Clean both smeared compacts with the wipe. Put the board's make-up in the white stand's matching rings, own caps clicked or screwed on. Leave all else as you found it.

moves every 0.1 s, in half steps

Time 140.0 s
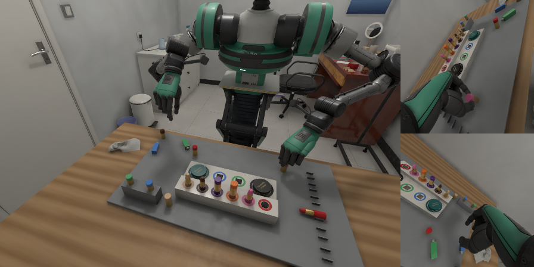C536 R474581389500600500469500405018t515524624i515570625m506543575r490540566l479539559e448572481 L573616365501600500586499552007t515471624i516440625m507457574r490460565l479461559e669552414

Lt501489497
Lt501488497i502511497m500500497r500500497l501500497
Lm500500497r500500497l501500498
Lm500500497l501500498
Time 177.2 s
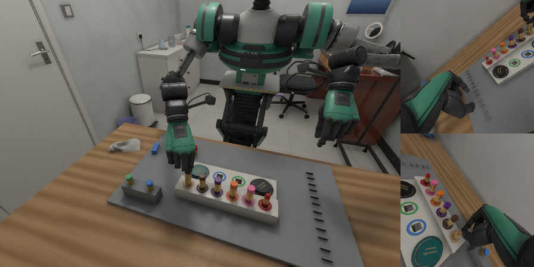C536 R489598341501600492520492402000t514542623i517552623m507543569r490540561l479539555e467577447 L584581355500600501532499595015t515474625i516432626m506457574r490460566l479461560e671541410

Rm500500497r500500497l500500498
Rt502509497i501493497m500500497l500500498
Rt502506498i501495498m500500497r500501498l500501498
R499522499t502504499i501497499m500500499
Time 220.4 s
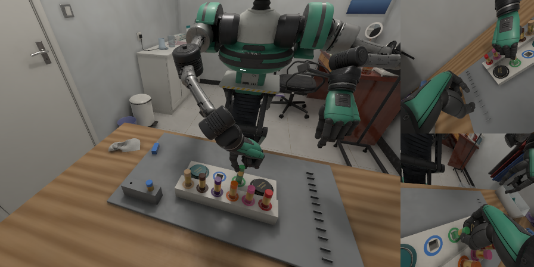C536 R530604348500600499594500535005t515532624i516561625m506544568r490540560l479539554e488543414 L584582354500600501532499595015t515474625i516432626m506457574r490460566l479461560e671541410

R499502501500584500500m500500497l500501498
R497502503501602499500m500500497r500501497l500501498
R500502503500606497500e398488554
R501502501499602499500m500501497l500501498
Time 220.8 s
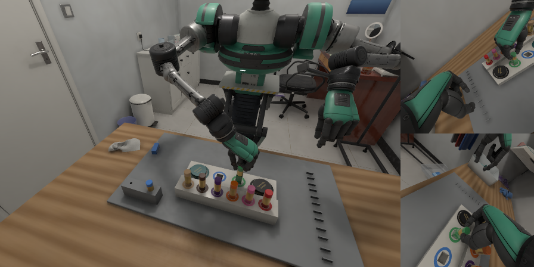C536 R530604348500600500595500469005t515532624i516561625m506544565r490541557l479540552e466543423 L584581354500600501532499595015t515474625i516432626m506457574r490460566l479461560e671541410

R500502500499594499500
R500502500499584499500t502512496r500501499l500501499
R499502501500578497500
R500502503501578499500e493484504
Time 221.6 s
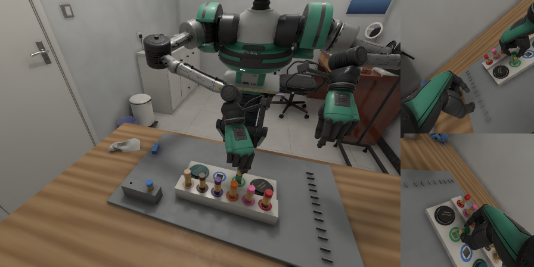C536 R530604348502600499507499400005t515533624i515561625m506545563r490543556l478542551e460537426 L584582354500600501532499595015t515474625i516432626m506457574r490460566l479461560e671541410

R501502499500616500500
R500502500501618501500
R500502500503618500500e593522457
R499502501503616500500t501509497i501491497
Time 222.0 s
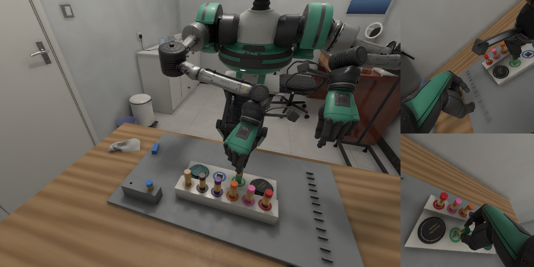C536 R530604347502600498434500425005t515533624i515561625m506545563r490543556l478542551e474542418 L584582354500600501532499595015t515474625i516432626m506457574r490460566l479461560e671541410

R500502503501600501500t500503499i500496499
R501502504503578503500t500499500i500501500
R501502504504546502500t500499500i500501500
Rt500499500i500502500
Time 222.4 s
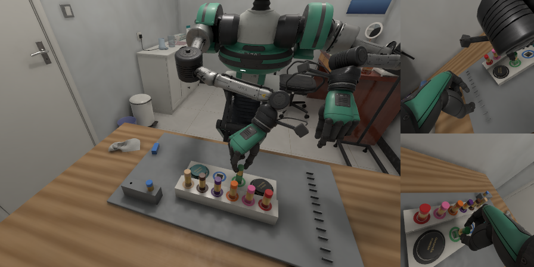C536 R530604348501600499407500463008t515531624i515563625m506545563r490543556l478542551e489546414 L584582354500600501532499595015t515474625i516432626m506457574r490460566l479461560e671541410

Rt500498500i500502500
R500500500500498500500t500496500i500504500
R500498500500480500500
R500498500500456500500m500499505r500499502l500499501e458486508
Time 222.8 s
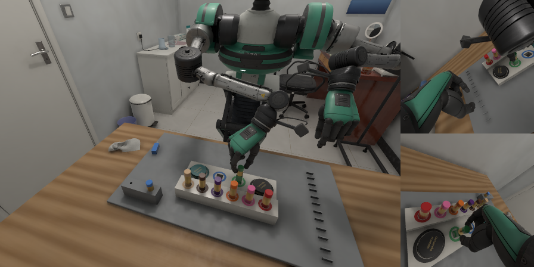C536 R530604348501600499411500455013t515527624i515567625m506545563r490543556l478542551e488546414 L584582354500600501532499595015t515474625i516432626m506457574r490460566l479461560e671541410

R500498500500426500500t500498500m500500506r500498506l501498505
R499500501500404500500m500500506r500499505l500499504
R499500501500394500500m500500504r501497505l500499503e409478533
R499498501499392499500i499501500m500501503r500498504l501498503
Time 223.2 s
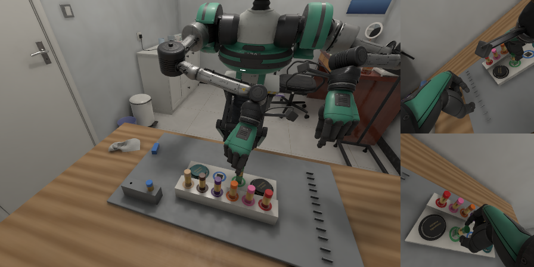C536 R530604348500600499456500410015t515526624i515568625m506544570r490540562l478540555e473542418 L584582354500600501532499595015t515474625i516432626m506457574r490460566l479461560e671541410

R500498500499390499500m500500502e421474538
R499500501500390500500m500500502r500500502l501499503
R500498500500396500500m500500502r500501502
R500498500499402499500m500500502e469470520
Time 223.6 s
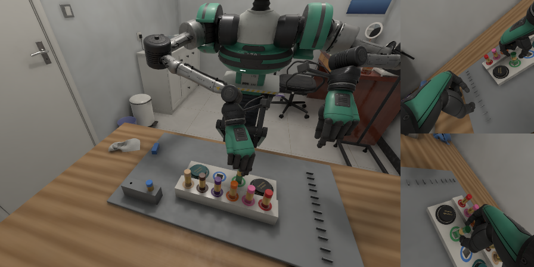C536 R530604348500600500527500404015t515526624i515569625m507544572r490540565l479538558e461537425 L584582354500600501532499595015t515474625i516432626m506457574r490460566l479461560e671541410

R500498500500414497500t500504500i500496500m500500502l500501501
R499496499499428499500l500501501
R499498499499450499500i500495500
R500498497499474499500t500503500i500495500e500500500
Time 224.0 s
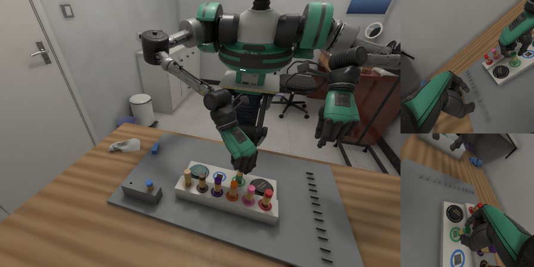C536 R530604348500600499566499424010t515530624i515565625m507544574r490540566l479539559e459534427 L584582354500600501532499595015t515474625i516432626m506457574r490460566l479461560e671541410

Rt500503500
Ri500495500
Rt500499500i500498500
Rt501504499i501494498m500500499r500500499l500500499
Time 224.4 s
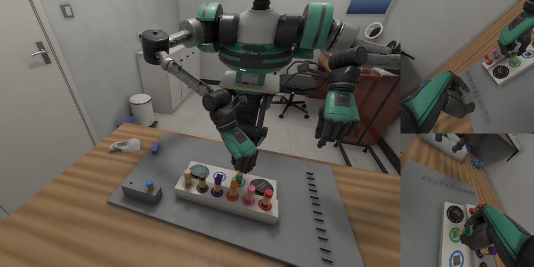C536 R530604348501600499567499425008t515530624i515562626m507544574r490540566l479539559e459534426 L584582354500600501532499595015t515474625i516432626m506457574r490460566l479461560e671541410

Rt501510497i502490496m500500497r500500497l501500497
Rt501513496i502489496
Rm500500497r500500497
R500498500500502500500t502515496i502487496m500500497r500500497l501500498
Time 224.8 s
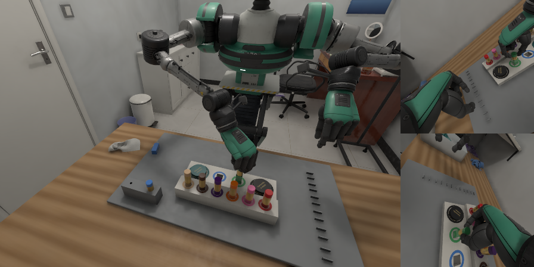C536 R530604348501600499566499425006t515531624i516560625m507544570r490540562l479539557e459534426 L584582354500600501532499595015t515474625i516432626m506457574r490460566l479461560e671541410

R500498500500516500500t502516495i502485495m500500497l500500498
R499498501500534500500t501510497i501491497m500500497r500500497l500500498
R499500501501554499500t501508498i501492498m500500497r500500497l500500498
R501500501501568499500m500500497l500501498
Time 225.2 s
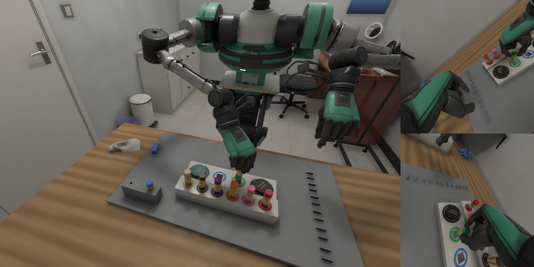C536 R530604348501600499545499411006t515531624i515561625m507544567r490540559l479539554e459533426 L584582354500600501532499595015t515474625i516432626m506457574r490460566l479461560e671541410

R503500500500578500500m500500497r500501498l500501498
R501500499500580500500t501510497i502490497m500500497r500501498l500501498e527510482
R500500500500580500500t501513496i502488496
R500500500500580500500t502515496i502486495m500501498r500501499l500501499
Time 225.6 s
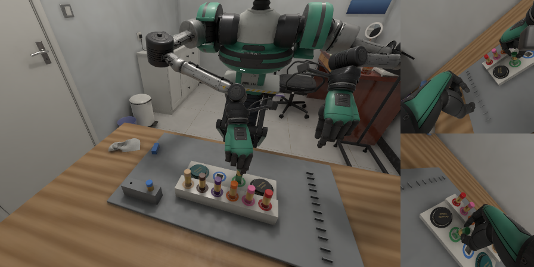C536 R530604348501600499492499400006t514532624i516561625m507544563r490541557l478540552e463535423 L584582354500600501532499595015t515474625i516432626m506457574r490460566l479461560e671541410

R501500501500580500500t502513497i501488496
R500500500500578500500t504515495i502486495r499501499l500501499e556512469
R500500500501578501500t505517494i502484494r499501499
R500500500501578501500t507515495i502487495r499501499
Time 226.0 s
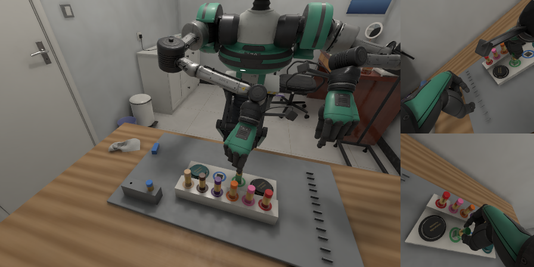C536 R530604347501600499442500419005t511532624i516560625m507545562r490542556l478542551e473538418 L584582354500600501532499595015t515474625i516432626m506457574r490460566l479461560e671541410

R501500501501578501500t507517495i502485495r500502499
R500500503500576500500t509519494i503483494e568516480
R500500503500566500500t509520493r500501500
R500500503500550500500
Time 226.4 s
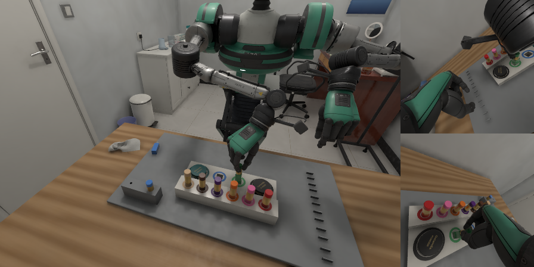C536 R530604347501600498410500455000t520541621i517556624m507545562r490543556l478542551e486542414 L584582354500600501532499595015t515474625i516432626m506457574r490460566l479461560e671541410

R500502503503528500500t501515494i503484493
Rt497508497i502484493
hold
Rt496507497
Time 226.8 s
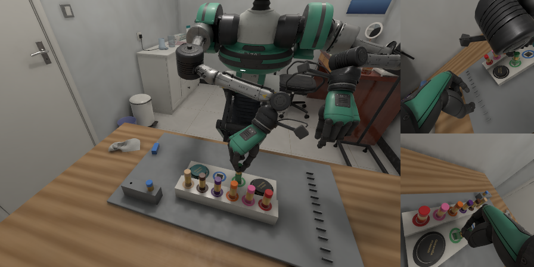C536 R530604347501600499407500463000t520545620i516554623m507545562r490543556l478542551e490543413 L584582354500600501532499595015t515474625i516432626m506457574r490460566l479461560e671541410

R504500507500498500500t497508497i503484494
hold
Rt495494504i499506502m499498512r500497510l501497509
Rt495483504i498511501
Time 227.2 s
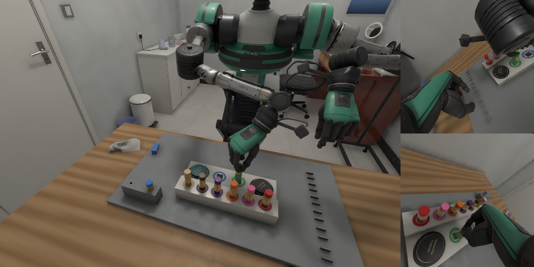C536 R530604347500600498407500464000t520544622i517556625m506543568r490541561l479539555e490543413 L584582354500600501532499595015t515474625i516432626m506457574r490460566l479461560e671541410

Rt495479504i498515501
R498500504t495478502i498514500m500500502r500500502l500500502
Rt498490500i499510500m500500501r500500501
R499498499t499498500i499502500
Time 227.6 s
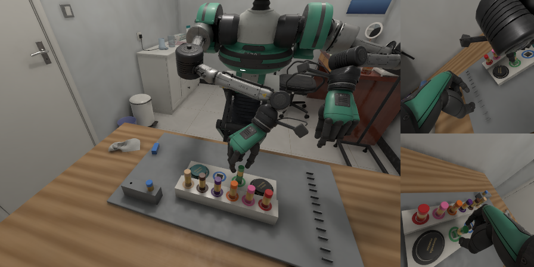C536 R530604348501600499407500463020t515522624i515572625m506543574r490540566l478539559e489543413 L584582354500600501532499595015t515474625i516432626m506457574r490460566l479461560e671541410

Rt500502500i500498500
hold
hold
hold
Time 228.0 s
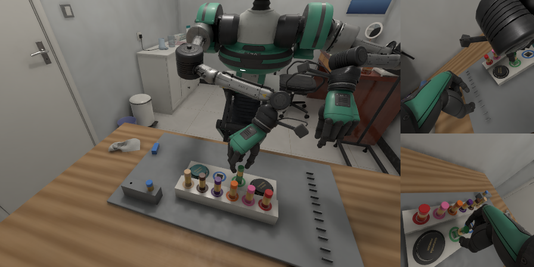C536 R530604348501600499407500463017t515524625i515570625m506543574r490540566l478539559e489543413 L584582354500600501532499595015t515474625i516432626m506457574r490460566l479461560e671541410

hold
R499478501497502500500t500499500i500501500
R496458504494504500500
R476440516486508496500
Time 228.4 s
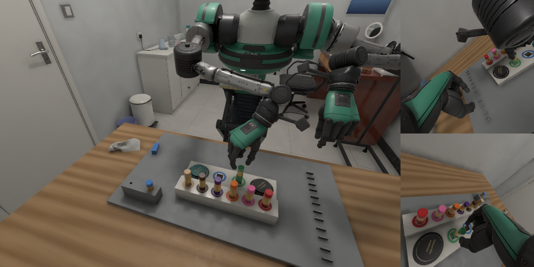C536 R530599348501600496407499464018t515524625i515571625m506543575r490540566l478539559e488541413 L584582354500600501532499595015t515474625i516432626m506457574r490460566l479461560e671541410

R451442533479514495500e425480518
R424464550475516496500i500499500e400488535
R407498561475516496500e392502551
R400522568478514496500e392514565
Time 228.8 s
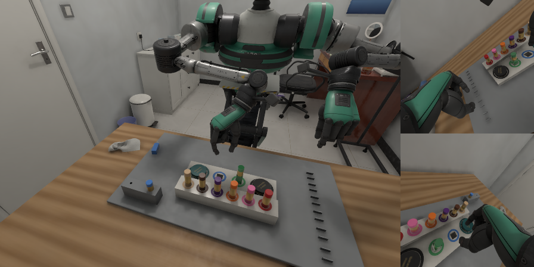C536 R514594358503598478403497475018t515523625i515570625m506543575r490540566l478539559e470539420 L584582354500600501532499595015t515474625i516432626m506457574r490460566l479461560e671541410

R399528567478514496500e398514572
R400528565479514497500e408512580
R400530565480514496500e416510586
R402528564480514496500e423506593
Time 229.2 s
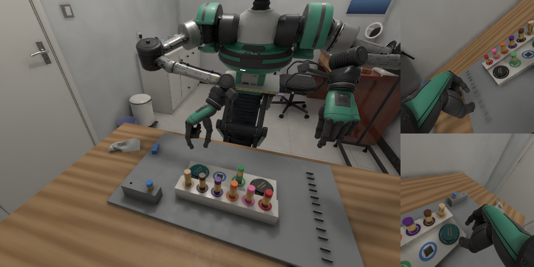C536 R494599370503593464401497484018t515523625i515570625m506543575r490540566l478539559e451542435 L584582354500600501532499595015t515474625i516432626m506457574r490460566l479461560e671541410

R402530564479514497500e429502598
R403530565479514497500e438498604
R402528564478514496500e446494610
R402528564478514496500e452490615
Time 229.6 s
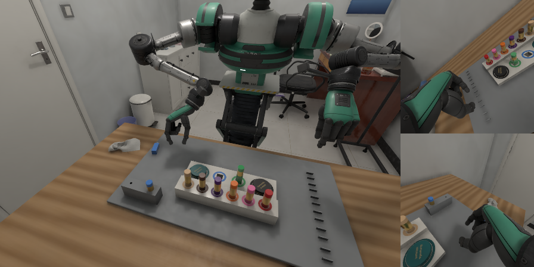C536 R475605382501586449400498494018t515523625i515570625m506543575r490540566l478539559e438542456 L584582354500600501532499595015t515474625i516432626m506457574r490460566l479461560e671540410

R402528564479514497500
R406528563480512496500
R413524556480512496500
R432520544485510498500
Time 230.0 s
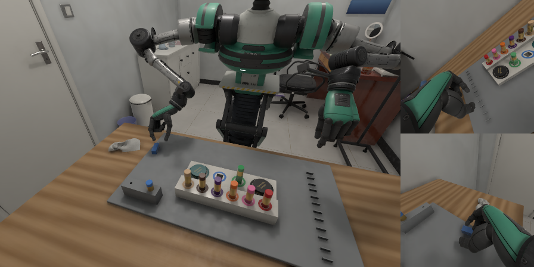C536 R456610394498578438400500503018t515523625i515570625m506543575r490540566l478539559e433539479 L584582354500600501532499595015t515474625i516432626m506457574r490460566l479461560e671541410

R454514530490506498500
R476508516494504500500
hold
hold
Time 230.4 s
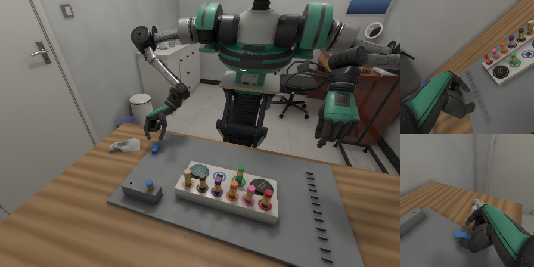C536 R452611397497576435400500505018t515523625i515570625m506543575r490540566l478539559e432538485 L584582354500600501532499595015t515474625i516432626m506457574r490460566l479461560e671541410

hold
hold
R500516500
R499532499500498500500
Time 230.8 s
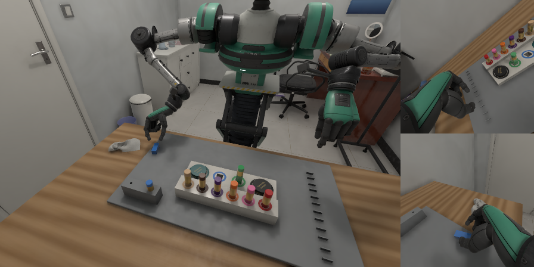C536 R452613397497576435400500505018t515523625i515570625m506543575r490540566l478539559e433538485 L584582354500600501532499595015t515474625i516432626m506457574r490460566l479461560e671541410

R497544500
R499542499t501503500i500498500
R500538500t501506500i500495500e505524493
R500530500t500506500e506524500
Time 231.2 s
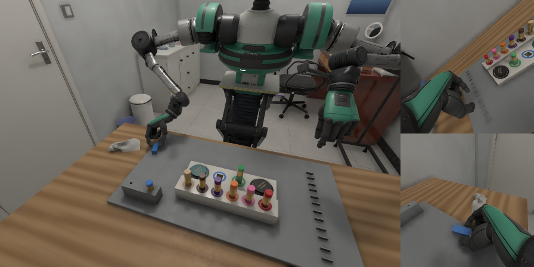C536 R452621396498576435400500504013t515527625i515568625m506543575r490540566l478539559e433542482 L584582354500600501532499595015t515474625i516432626m506457574r490460566l479461560e671541410

R500516503t500505500i500495500
Rt500505500i500495500
R500500500i500495500
Rt500505500i500495500
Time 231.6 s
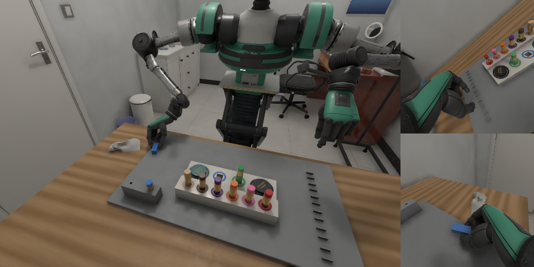C536 R452623396497576435400500504007t515531625i515564626m506543575r490540566l478539559e434544483 L584582354500600501532499595015t515474625i516432626m506457574r490460566l479461560e671541410

Rt500504499i500496499m500500499
Rt500509497i501491497m500500497r500500498l500501498
Rt501510496i502490496r500500497l501501497
Rm500500497
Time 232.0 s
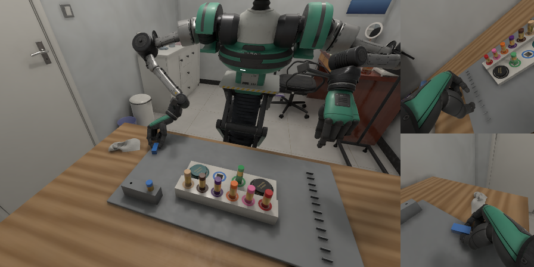C536 R452623396498576435400500504006t515532624i516562625m506543572r490540564l479539557e434544483 L584582354500600501532499595015t515474625i516432626m506457574r490460566l479461560e671541410

Rt501512497i502490497m500500497r500500497l501501498
Ri501489497m500500497r500500497l501500498
Rt501513497m500500497l500500498
R500492500500498503500i501488497m500500497r500500497l500500498
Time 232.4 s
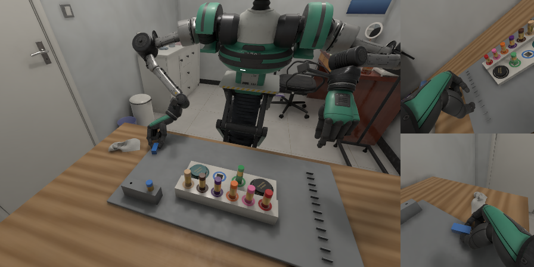C536 R452623396497576435400500504005t515532624i515562625m506543569r490540561l479540555e434544482 L584582354500600501532499595015t515474625i516432626m506457574r490460566l479461560e671541410

R501476499501492507500m500500497l500500498
R503464497502486514500i502487496m500500497r500501497l500501498
R504458499503480521500m500500497l500501498
R507458496504474526500t500513496i502486496m500500497r500501498
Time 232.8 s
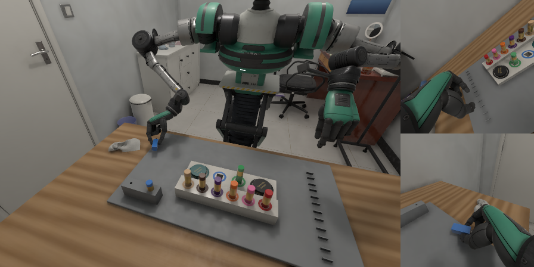C536 R452616396496577436401489493005t515532625i515562625m506544565r490541558l478541552e433542485 L584582354500600501532499595015t515474625i516432626m506457574r490460566l479461560e671541410

R510460493506472527500t501514496m500501498r500501498l500501499
R515466489504470529500l500501499
R518470490504472529500i502486495m500501499r500501499
R519472488504472529500t501515495r500502499
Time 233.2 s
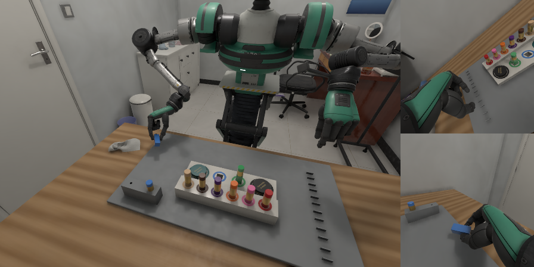C536 R455609394493578438408471474006t515532625i515562626m506545563r490542556l478542551e433540487 L584582354500600501532499595015t515474625i516432626m506457574r490460566l479461560e671541410

R522474486504472529500
R524476484504470529500i503485495
R527478482504470529500
R527480482506472527500
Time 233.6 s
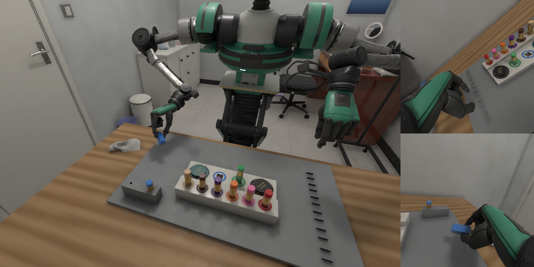C536 R460605391489579439423455455006t515533624i516562626m506545563r490543556l478542551e433540487 L584582354500600501532499595015t515474625i516432626m506457574r490460566l479461560e671541410

R529484482506472527500
R531486480504472529500
R532488479504470529500
R532488479504470529500
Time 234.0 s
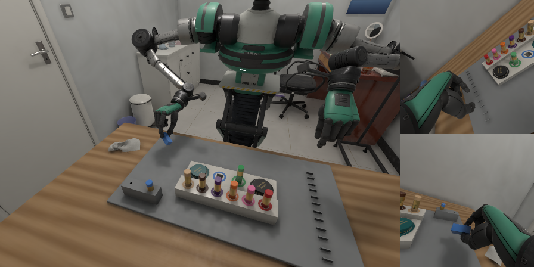C536 R466602387486579440444444440006t514533624i516562626m506545563r490543556l478542551e433540485 L584582354500600501532499595015t515474625i516432626m506457574r490460566l479461560e671541410

R534490478506472527500t503515495
R535490476504472529500e500500479
R537492475504472529500
R537492475504472529500
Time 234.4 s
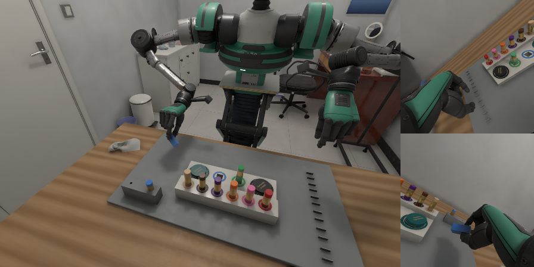C536 R473600382482577439468437429006t516533624i516562626m506545563r490543556l478542551e433540482 L584582354500600501532499595015t515474625i516432626m506457574r490460566l479461560e671541410

R538496477506472527500
R538496477506470527500
R540498475506470527500
R541498474504472529500
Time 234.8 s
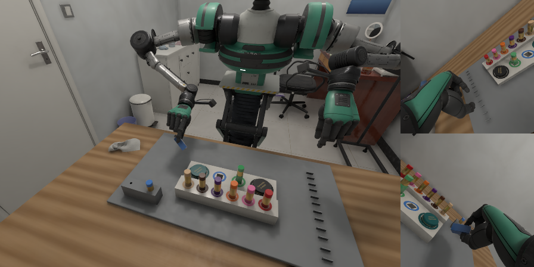C536 R480600377479576439496436423006t516533624i516562626m506545563r490543556l478542551e433541478 L584582354500600501532499595015t515474625i516432626m506457574r490460566l479461560e671541410

R543498473504472529500
R541500474506472527500e503498468
R541500474506470527500e503492465
R541500474506470527500
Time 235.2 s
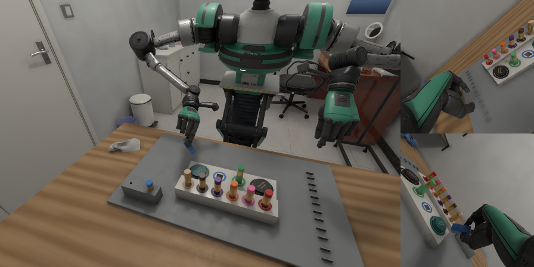C536 R489600371476574437524441423006t516533624i516562626m506545563r490543556l478542551e434541471 L584582354500600501532499595015t515474625i516432626m506457574r490460566l479461560e671541410

R541500474504470529500
R541502474504472529500
R541502474506472527500
R540502475506472527500
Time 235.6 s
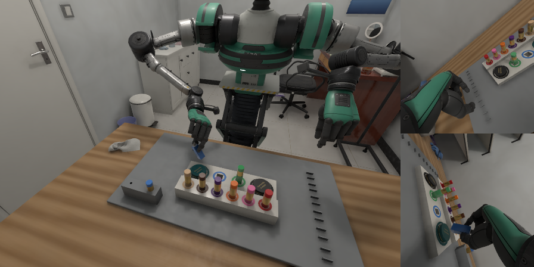C536 R496600367475571435546450427006t516533624i516562626m506545563r490543556l478542551e435540464 L584582354500600501532499595015t515474625i516432626m506457574r490460566l479461560e671541410

R540500475506470527500
R537502475506470527500e512480457
R537504475506470527500e514476453
R535506476504472529500e515476454
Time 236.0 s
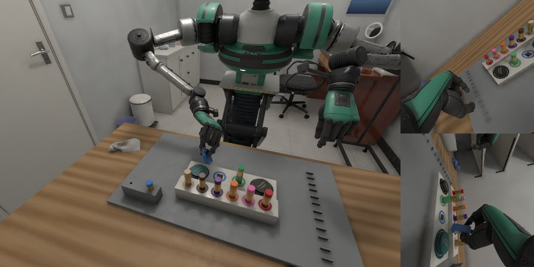C536 R504601361475569432571465439006t516533624i516562626m506545563r490543556l478542551e438537455 L584582354500600501532499595015t515474625i516432626m506457574r490460566l479461560e671541410

R537508478504472529500e518474451
R535506479506472527500
R532510479506472527500
R531510480506472527500
